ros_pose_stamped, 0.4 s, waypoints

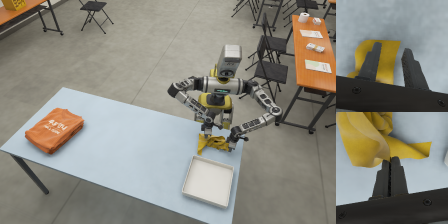R 403 -102 117, 0 0 -100, 100 3 0, 1. L 430 86 32, -5 1 -100, 97 -24 -5, 32. Base. Camera 1441 -289 1430, -69 -6 -72, -10 100 1
right_pose: {position: {x: 0.4034, y: -0.1025, z: 0.1171}, orientation: {x: 0.697, y: 0.717, z: 0.000, w: 0.001}}
right_gripper: {position: 0.0012}
left_pose: {position: {x: 0.4296, y: 0.0863, z: 0.0320}, orientation: {x: -0.786, y: -0.618, z: 0.014, w: 0.021}}
left_gripper: {position: 0.0318}
base: {forward: 0.0000, left: 0.0000, turn_left: 0.000}

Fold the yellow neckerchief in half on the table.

right_pose: {position: {x: 0.4034, y: -0.1021, z: 0.1167}, orientation: {x: 0.695, y: 0.719, z: -0.001, w: 0.000}}
right_gripper: {position: 0.0030}
left_pose: {position: {x: 0.4305, y: 0.0857, z: 0.0163}, orientation: {x: -0.786, y: -0.618, z: 0.015, w: 0.019}}
left_gripper: {position: 0.0288}
base: {forward: 0.0002, left: 0.0000, turn_left: 0.000}
